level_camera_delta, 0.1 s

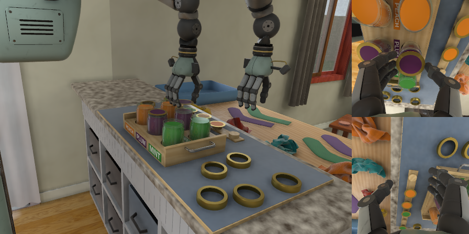R 270 233 841, 0 100 0, -73 0 -69, 79, tips 0 -49 145, 23 47 147, 0 48 147, -23 47 147. L 39 250 881, -2 100 -1, 84 2 54, 61, tips 0 41 145, 23 -36 147, 0 -38 147, -23 -36 147. Camera 399, 1 34 94, 100 -4 0

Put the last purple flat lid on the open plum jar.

R500500500500500500501t500499500i500500500m500500500r500500500 L500513498500500500485t500498500i500500500m500502500r500500500
